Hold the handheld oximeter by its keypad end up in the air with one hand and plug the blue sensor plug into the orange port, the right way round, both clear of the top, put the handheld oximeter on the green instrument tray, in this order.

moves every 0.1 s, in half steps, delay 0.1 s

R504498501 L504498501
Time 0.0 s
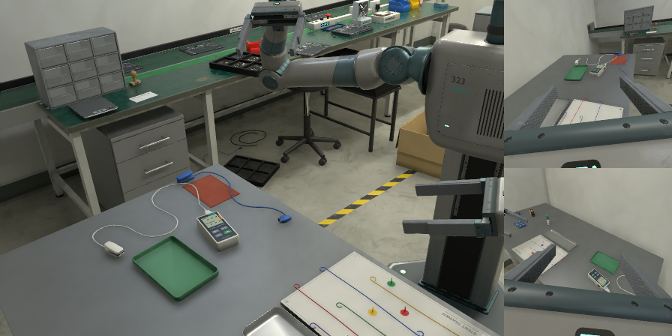C530 R505585545473544414405504532128e517631641 L570633439414527543545503589128e688673417

hold
L500496506501502502500
L494492513501504504500
L486486523504506509500e487502503
L480480536505508512500e485502502
L473474547506510516500e480504505
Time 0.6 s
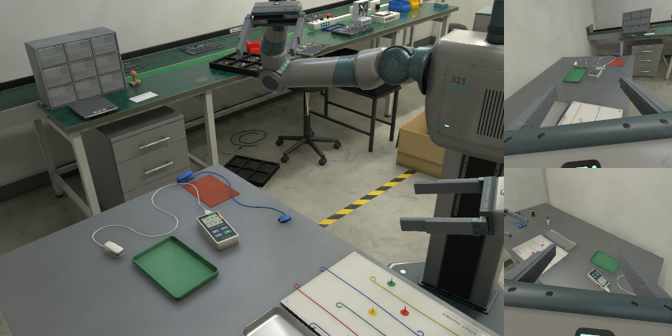C530 R505585545473544414405504532128e517631641 L569632441414525545547504588128e687673417

L469468556509512521500e475506508
L464462565510512523500e468508510
L462456573514514526500e465510514
L461450579515514529500e459510516
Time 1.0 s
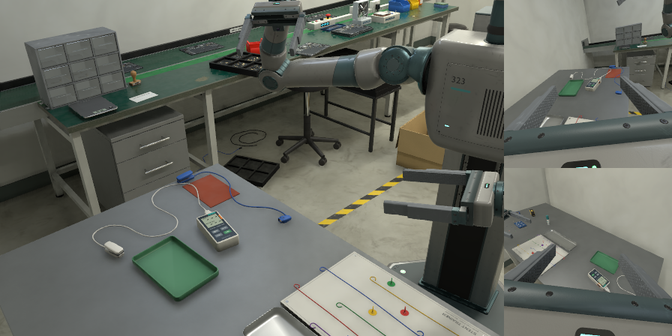C530 R505585545473544414405504532128e517631641 L563627449415514551552505585128e684674418

L457446584519514532500e454512519
L457442586522514533500e451512520
L456440588524512533500e447512521
L456438588529510532500e444510523
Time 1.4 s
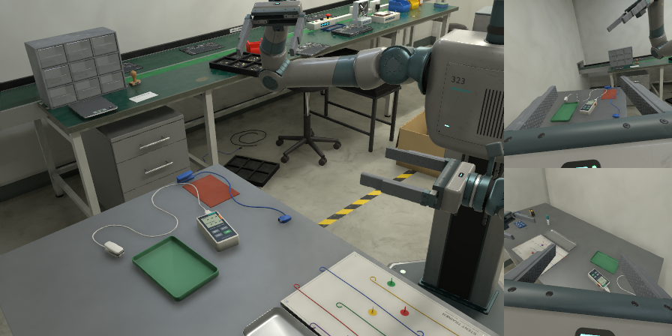C530 R505585545473544414405504532128e517631641 L556619463419495558558506581128e677676421

L457438586531506531500e441510526
L456440581534502530500e440510530
L453446577534498528500e437510533
L450454574535496524500e435508537
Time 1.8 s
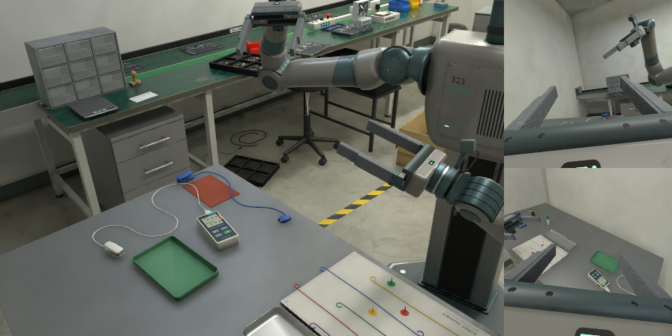C530 R505585545473544414405504532128e517630641 L548609476424472559561503580128e667677424

L447462567536492520500e432508538
L444474562536488514500e432506540
L442486557535484507500e434504540
R504496499 L437502552535480501500e433502542
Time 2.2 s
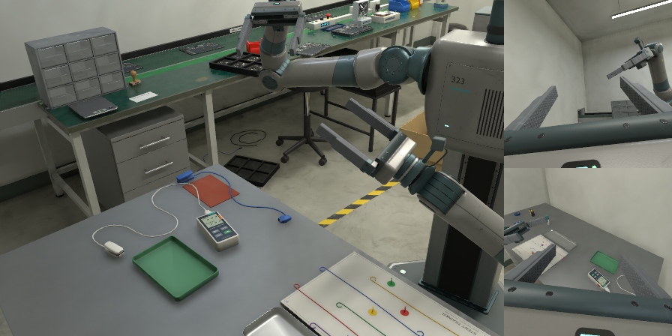C530 R505585545473544414405504532128e517630641 L539603488427452548558494581128e657678430

L436518547533478494500e435500543
L434536547530474487500e435496543
L434552547526472480500e437494543
L435568549519472474500e437490543
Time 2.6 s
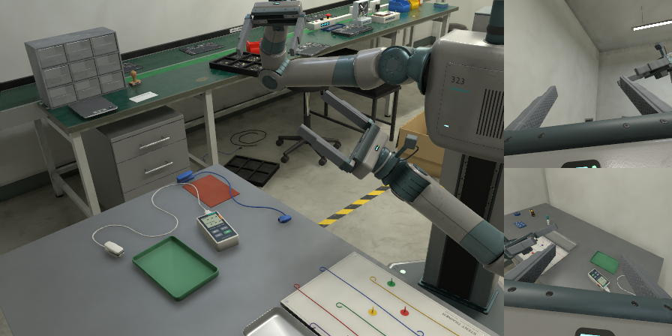C530 R505585545473544414405504532128e517630641 L528605496422445529548477585128e646678437

L439586550514470469500e439490542
L447600552507470465500e442488540
L457612553502470461500e444486541
L467618553496472460500e448484542
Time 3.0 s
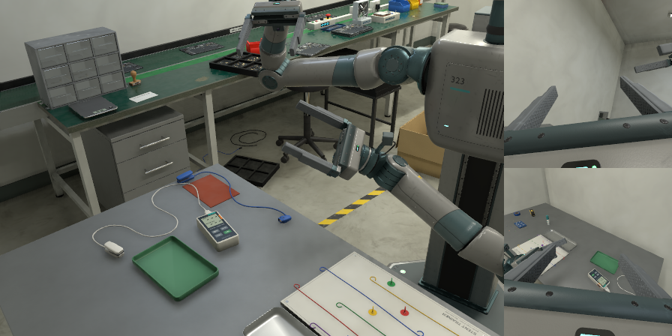C530 R505585545473544414405504532128e517630641 L518615503412454513532464588128e636677444

L478622552493472457500e449484543
L489624551489474456500e452484541
L498624545485476455500e454484540
L508620539481476456500e459486539
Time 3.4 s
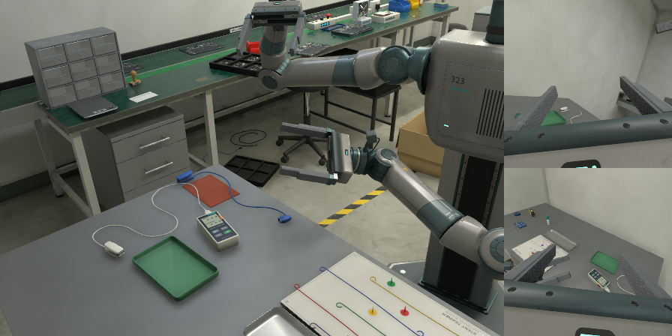C530 R505585545473544414405504532128e517630641 L512638513403478496505461592128e628675451

L516614533480478458500e461484537
L522606526480480459500e464484534
L525598521479482461500e467484531
L529586516479484463500e470486529
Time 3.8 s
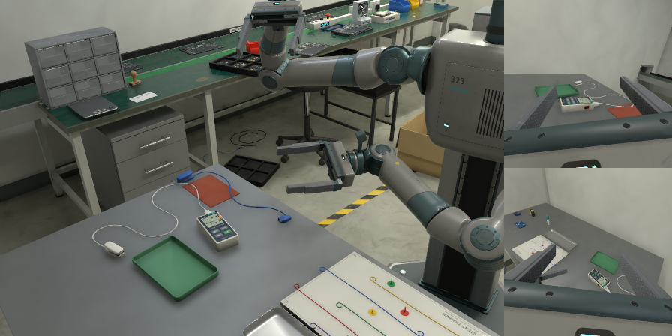C530 R505585545473544414405504532128e517630641 L513657519401500485485473595128e622673457

L530576512480486466500e474488528
L531564508481488468500e477488525
L530556506484490473500e482490522
L528544503485492477500e483490518
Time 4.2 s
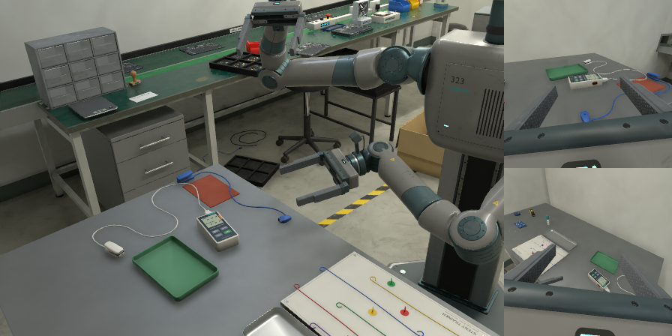C530 R505585545473544414405504532128e517630641 L518671521405517476473488596128e618671461

L522534502488494482500e488494515
L518524501491494487500e491496512
L512516501494496492500
L508506500497498495500
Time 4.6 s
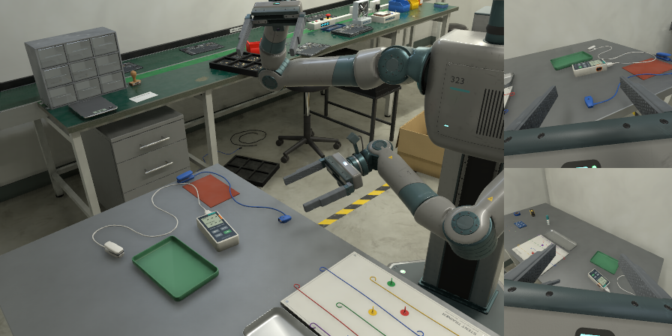C530 R505585545473544414405504532128e517630641 L521678521408525470469498595128e616670464

hold
L504498501
hold
hold
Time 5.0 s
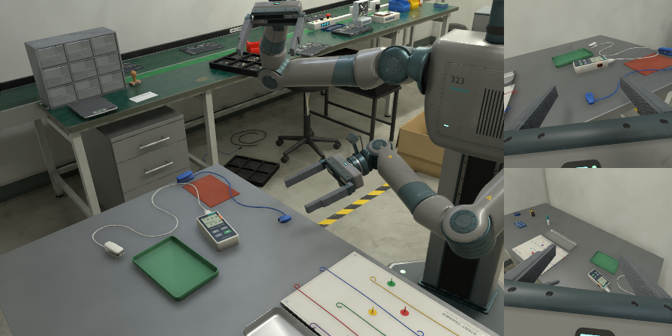C530 R505585545473544414405504532128e517630641 L522679521409527469468500595128e616670464

hold
hold
L504496499
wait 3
R496514491504496501462 L504498501500500500460
R491532481506490502500 L504498501500498500460
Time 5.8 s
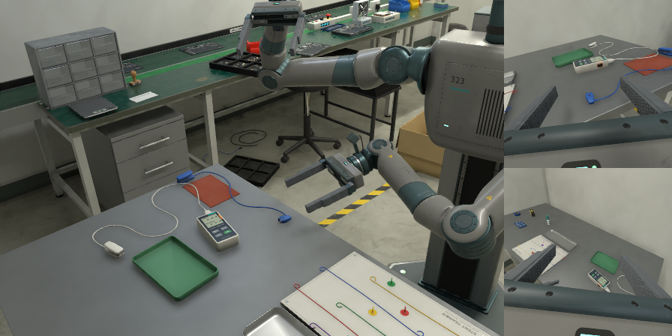C530 R505585545473544414405504532128e517630641 L522678521409527469468500595128e616670464

R481556468512484503500 L504498501500496500460
R475572460514480502500 L502498501500496500460
R469588453518476503500 L502498501499496502460
R465600445520474503500 L502498501499494502460
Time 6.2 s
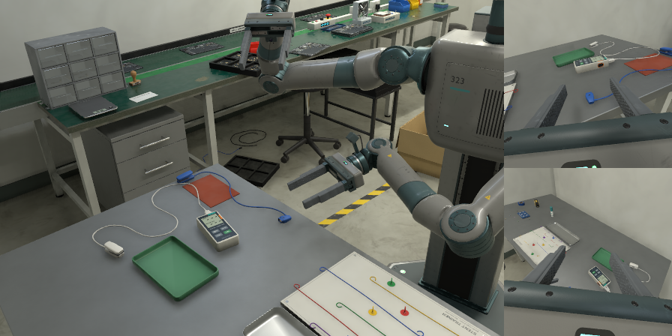C530 R502594540481549415403502523090e518633640 L522679521409527468466500594088e615670465

R463608443522472504500
R462610440521470506500 L501498502500494500460
R460610442521470506500 L501498502500494500500
R461608442521470506500e492446508 L502498501500494500500
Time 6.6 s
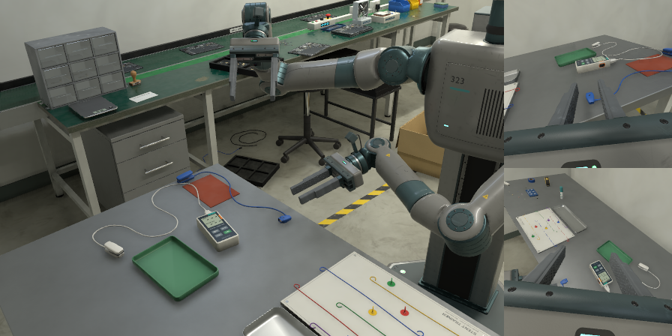C530 R496610531492558419400498509090e517634639 L522679522410527465464500593040e615671467

R467592452520476503500e493422517 L502500501
R473572462515482504500e494418515 L502500499502496501500
R478558474512486503500e489454495 L502500501
R479552476510488503500e480510466 L502500501500496500500
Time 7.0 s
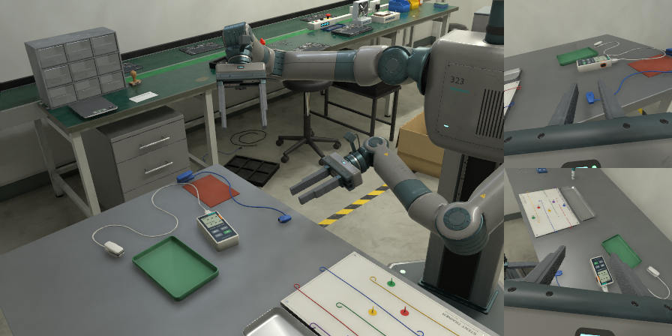C530 R489627522503567426400496492090e516623641 L522679522411527463461500592040e614671469

R473564468512484503500e467558429 L498504499
R466582456515478504500 L497508497500496500500
R463600445520472503500 L495510497
R462606440522470504500 L493510496
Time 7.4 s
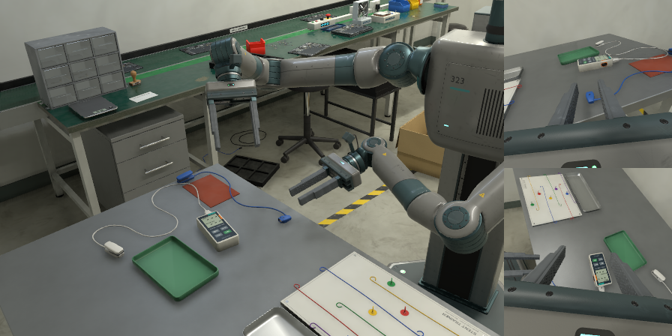C530 R484639517510572432402496482090e512628632 L521680521412527461459500591040e614671470

R464610441524470504500 L493510496
R463610443523472506500 L495510497
R462608447523472506500 L495510497
R464606449521474506500 L495510497
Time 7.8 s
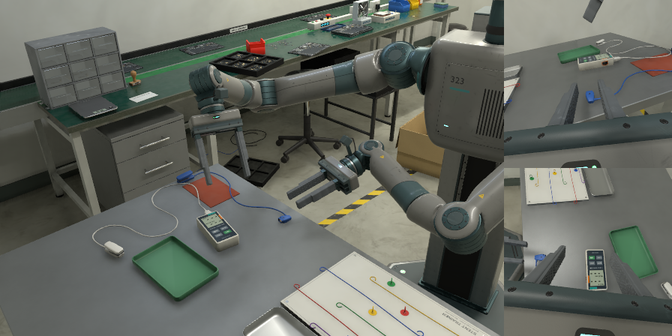C530 R478657507519580444407498464090e506639612 L520682521412527460459500591040e614672471

R469596454517478505500 L495510497
R477586463514484504500 L497508497
R488568474509490504500 L496506499
R496552482 L498504499
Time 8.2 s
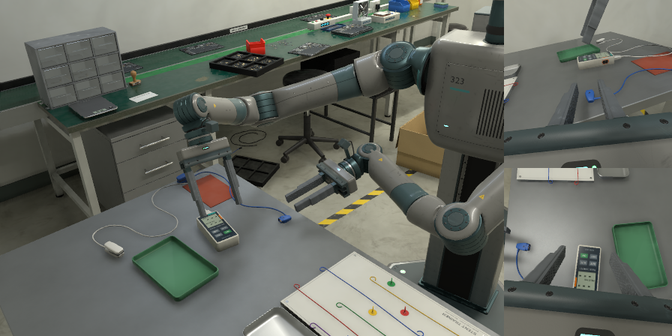C530 R472674500525586455412500452090e504644596 L519684520412527460459500591040e615672471

R502534492
hold
hold
hold
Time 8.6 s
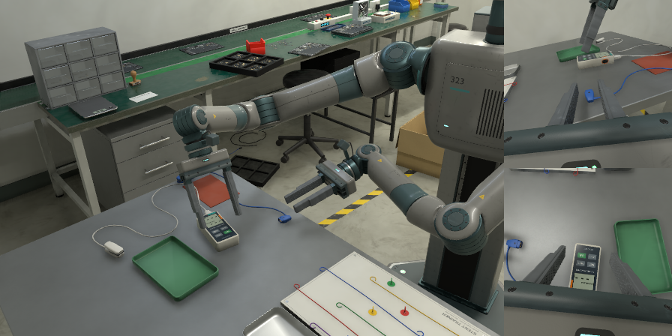C530 R472679498524587456413500451090e504646593 L518685520412527461459500591040e615673471

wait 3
R504496499
R504494499
hold
R504496501
R504496501
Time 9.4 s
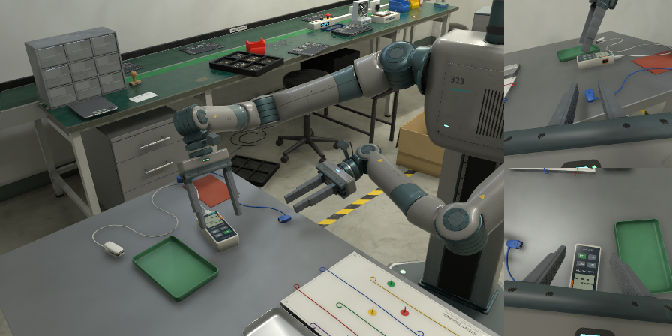C530 R472679498524587456413500451090e504646593 L518685520412527461459500591040e615673471

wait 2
R505510497500500500492 L497504497499500502492
R506526493 L491512496
R507548489 L484524492500498500500
R508560486 L480532491
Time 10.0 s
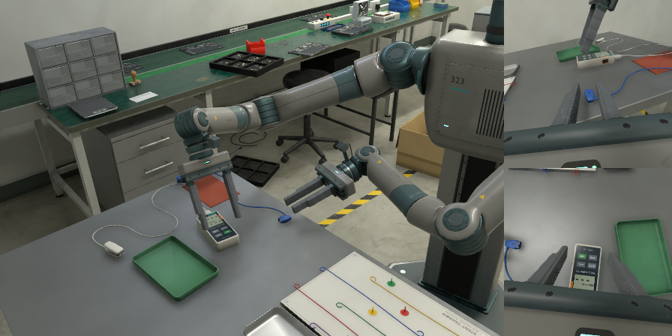C530 R473682497524587456413500451082e504646593 L517686520412526460459500591032e615673471

R510560486 L480532491
R509550488 L484528492
R508536492 L487518494
R506524493 L493512496
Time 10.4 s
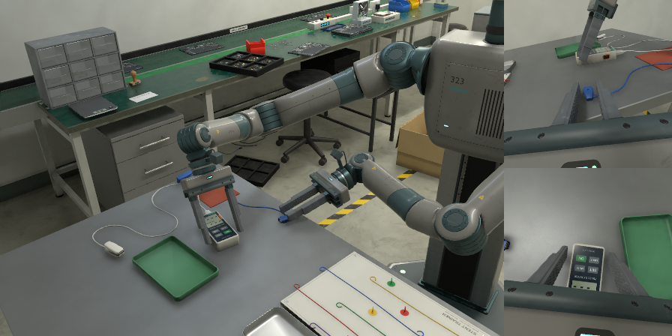C530 R474691495524587456413500451082e506651592 L514691518413527460458500591032e615674472

R505512497500500500500 L497506497
hold
hold
hold
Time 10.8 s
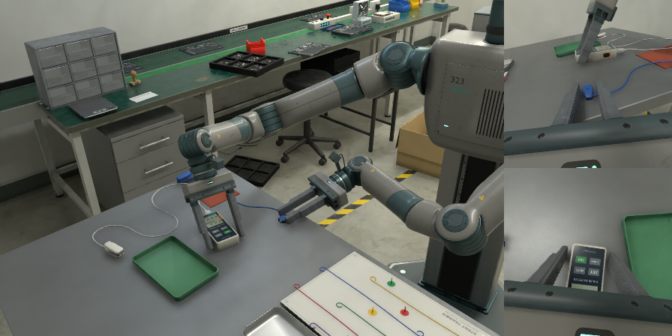C530 R474694495525587456413500451082e506652592 L513693517413527460458500591032e615674472

hold
R502498501500500500460 L502496501500500500468
R502498501500500500460
R502496501500500500460
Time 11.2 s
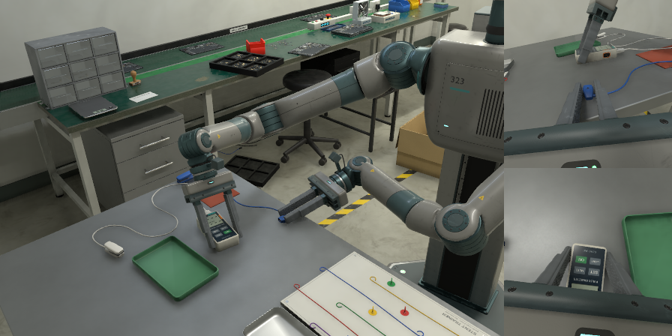C530 R474694495525587456413500451064e506652592 L513693517413527460458500591021e615674472

R502496501500500500490
R502496501500500500490
R502496501500500500490
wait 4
R504480499 L504480501
R504462499 L502460499
R505438497e492484490 L503434495500502500500
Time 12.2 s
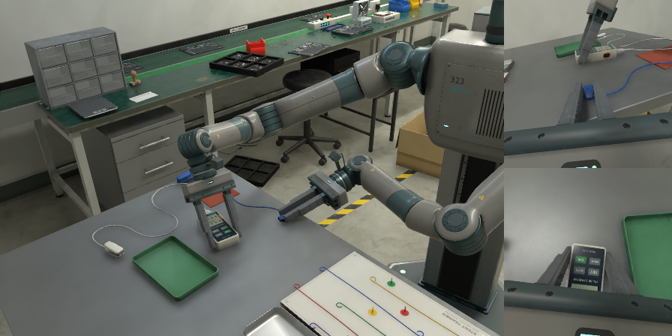C530 R474693495525586456413501451065e506652592 L513691518413527460458500591021e615674472

R506424491499504502500e490480485 L502420486500504500500
R518416472499512502500 L502414461498510499500
R530420450499520502500 L499418434499518498500
R543432431499528502500 L498430413499524496500
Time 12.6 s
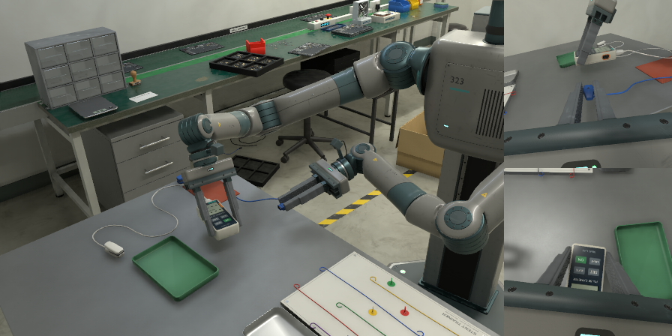C530 R475682492523586455411500455065e505649591 L512679514411528463461500592021e613669467

R548446422498532499500 L498442404500526494500
R544460427498530499500 L496454412499524496500
R540468436498526499500 L493464426499520496500
R529474452498522501500 L485474446501514498500
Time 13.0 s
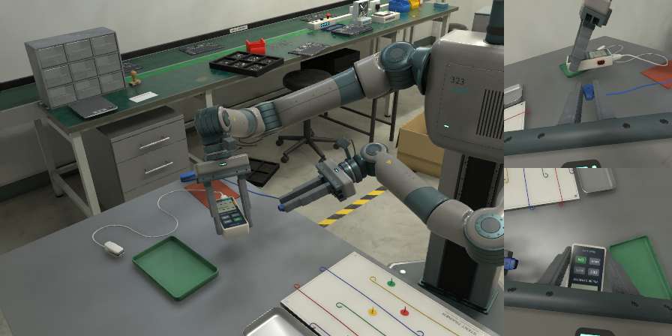C530 R482674480515586451404500471065e504648585 L511670499408530475474502597021e619660448

R524480463498516501500 L480484466
R516486479 L482492481500504500500
R509492490500504500500
R505494497 L499496498
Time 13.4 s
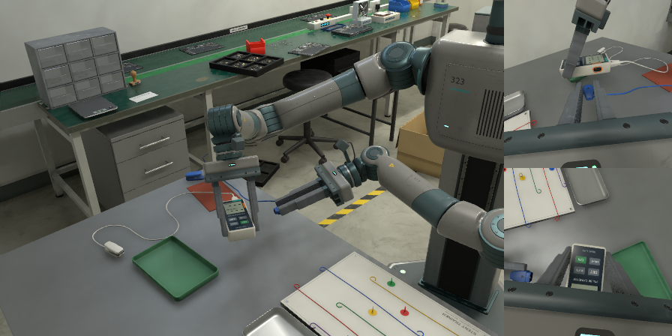C530 R485671474510586449402499479065e505649581 L508668493407531480479502598021e622655440

hold
hold
hold
L495498505
L485498510501502502500
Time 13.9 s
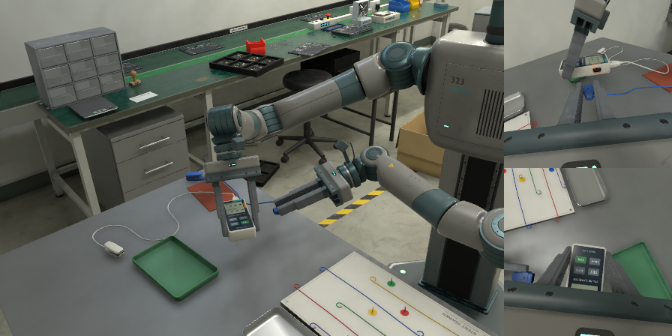C530 R485671474510586449402499479065e504649581 L508668493407531480479502598021e622655440

L476498514503502505500
L471500517503502505500
L466500518502502507500
L462498517
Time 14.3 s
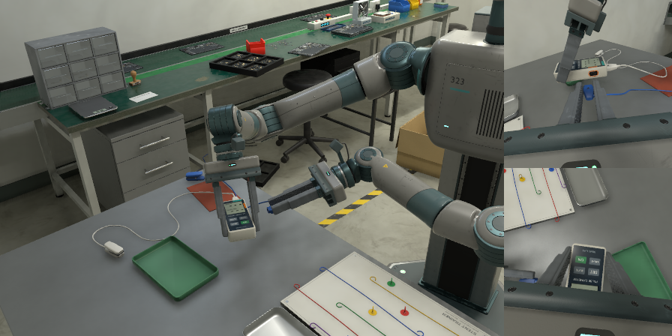C530 R485671474510586449402499479065e504649581 L504668495406530481480500598021e620655442

L462498513501502504500
L463496509501502504500
L467496502
L471496499
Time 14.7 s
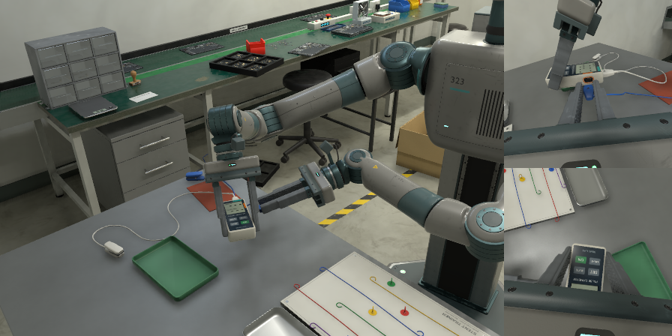C530 R485671474510586449402499479065e504649581 L497669497406527482481499598021e617655446

L479498494
L485498496
L488496497
L492496500
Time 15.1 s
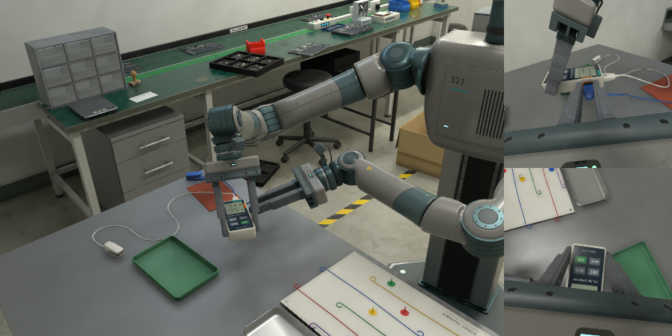C530 R485671474510586449402499479065e504649581 L493669497405527482481499598021e615655447

R504496501502502501500 L494496500
R506496502 L494496498
R508496500501504498500 L492496498499498502500
R512496501501506498500 L488496497
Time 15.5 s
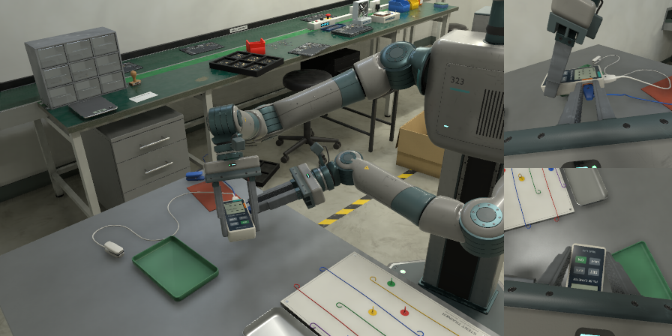C530 R485671474510586450402499480065e504649581 L491668496405527482481499598021e615654448

R514496502501508496500 L486496496
R518496503 L483496495501498502500
R520498503502510494500 L481496495
R520498501 L481496493499498504500
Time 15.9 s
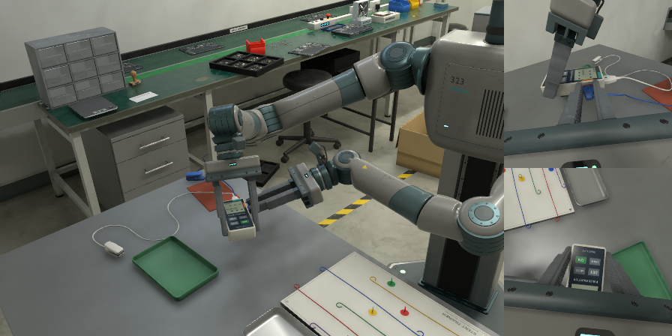C530 R486671474509586449402498480065e504649581 L490669497406527481480499598021e614654449

R518498501502512494500 L483496493499498504500
L487496493
R512498501503506497500 L491496494499500502500
R508498500502502499500 L498496493499502502500
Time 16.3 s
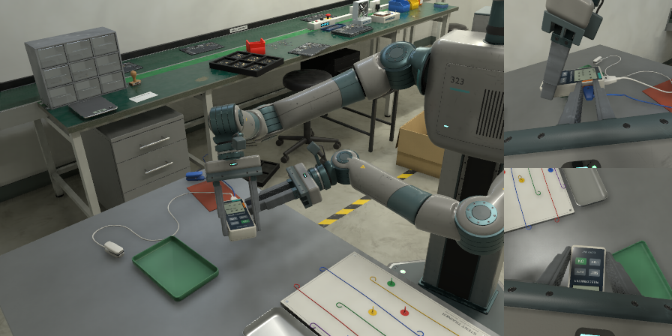C530 R486671474509586449402499481066e505649581 L490669497406527480479499598021e613654450

R502498501502500501500 L503496495500504500500
R498498499500498500500 L507496496
R496498501499496502500 L509496498
L509496498500502500500
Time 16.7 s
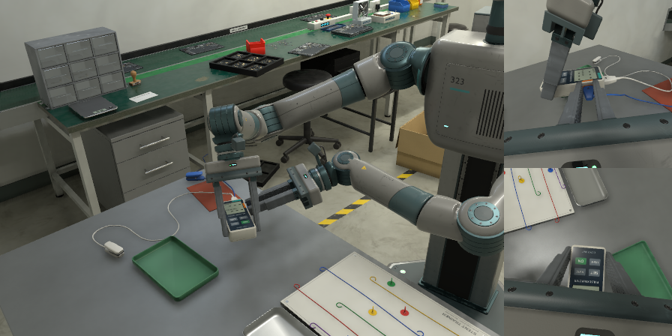C530 R486671474510586449402500481066e504649581 L490669496405527482481498598021e614654449

hold
hold
hold
R499496502501496502500 L507494498
R499496504 L507494496498496499514
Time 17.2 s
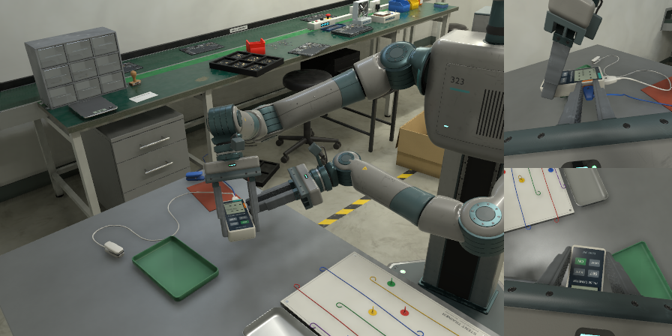C530 R485671474510586449402500480065e504649581 L490669496405527483482498598021e614654448

hold
R501496502499498502500
hold
L506496500
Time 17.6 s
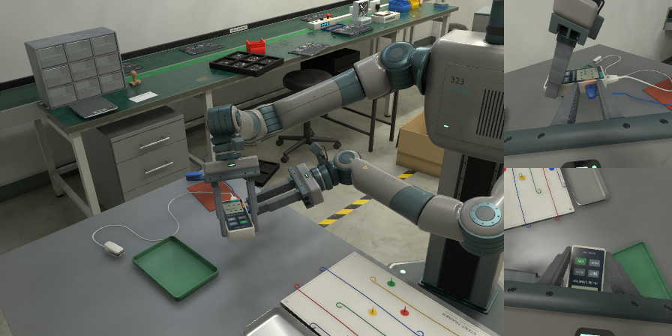C530 R485671474510586450402499478065e504648581 L490668496406527481480499598035e614653448

L522490504
R500496500502498501500 L544484507
R491498496501494504500 L567478513
R478498488498488506500 L585476516
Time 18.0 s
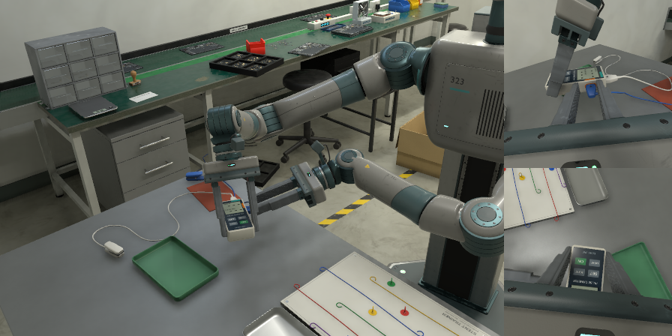C530 R485671474510586449402498478065e504649581 L493667496406527481480499598035e615654447

R463500482497482510500 L596478519
R448502476495476511500 L598480520
R436502469494472515500 L590484518
R426506466493468517500 L575488514
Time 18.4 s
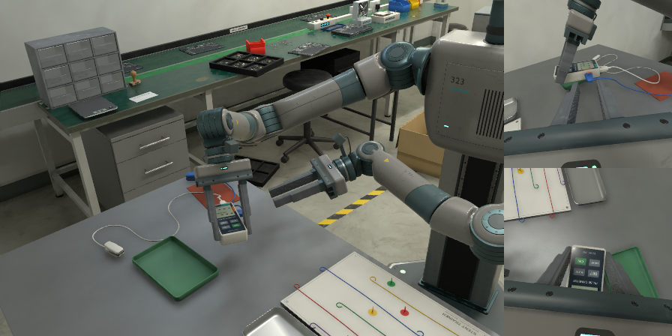C530 R479672471512585449405494469065e504647577 L507664499406527482481499598035e619655443

R421506463495466519500 L549492511
R419512462495464519500 L528496505
R417518462495464519500
R421528463495468519500
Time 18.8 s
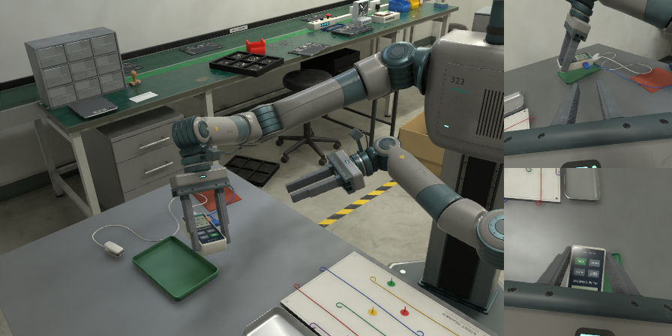C530 R467674465514584448414485452065e503643567 L517663501406527481480499598035e622657441

R435540471496476515500 L504496501
R454548480
R472548488500494506500
R483538493
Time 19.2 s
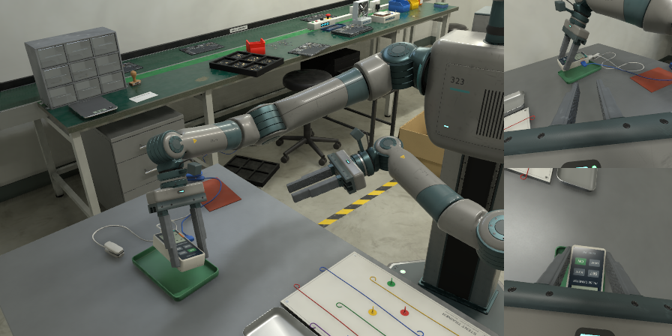C530 R455680459517584448424477439065e504637554 L517663501406527481480499598035e622657441

R492522498
hold
hold
hold
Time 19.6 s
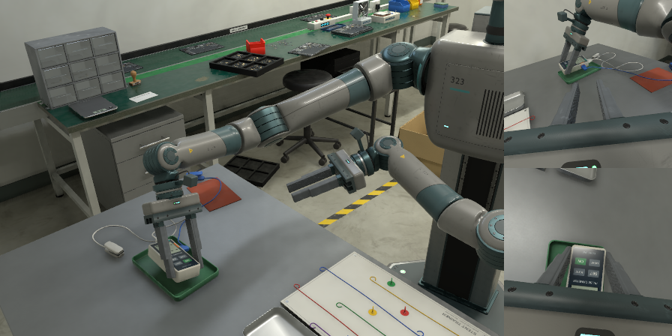C530 R452686458516584448425476439065e505637550 L517663501406527481480499598035e622657441

hold
R506506502499502502500
R506516502
R506522502
R504520501
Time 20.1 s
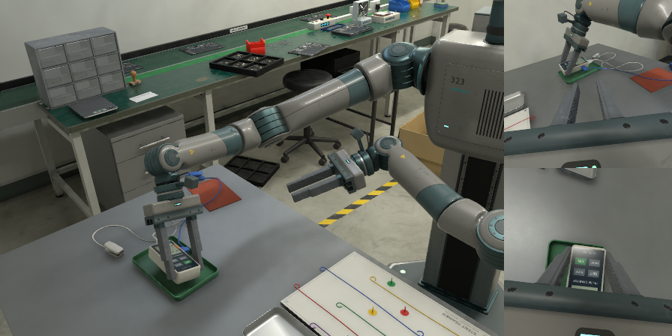C530 R453687458515584448424476439065e506639551 L517663501406527481480499598035e622657441

R504514501
R504510501
hold
hold
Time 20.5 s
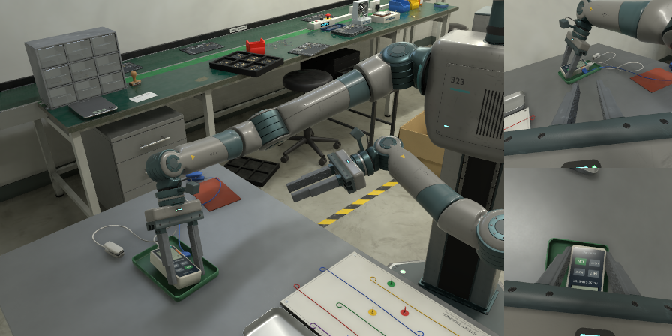C530 R453691458515584448424476440065e506640551 L517663501406527481480499598035e622657441

hold
R504500501500500500510
R504500501500500500503
R504498501500500500496
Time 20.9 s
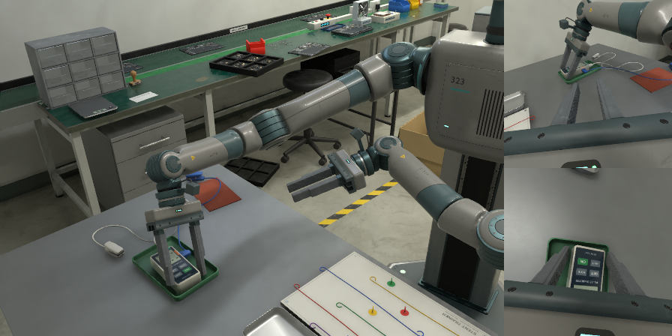C530 R453691458515584448424476440075e506640551 L517663501406527481480499598035e622657441

R502498501
R501498498499500502504
hold
R501488498
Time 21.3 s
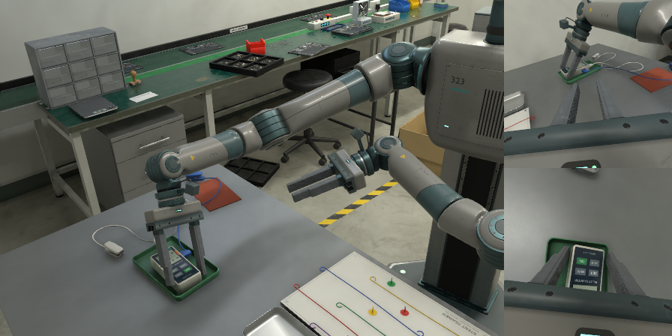C530 R453691458515584448424476439076e506640550 L517663501406527481480499598035e622657441

R501474498
R502450499
R504426501
R504406501e492462490
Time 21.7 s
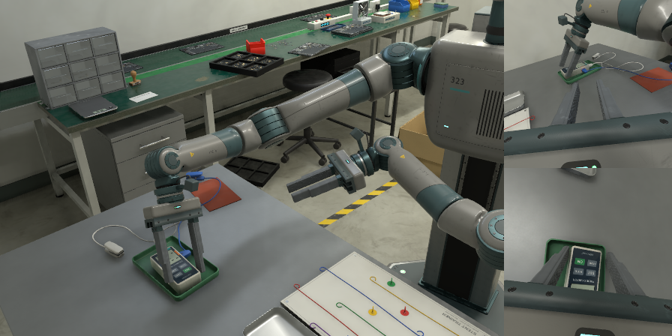C530 R452688458515584448424475440075e506639551 L517663501406527481480499598035e622657441

R504394501
R504394499500500500515
R504402501
R504426501
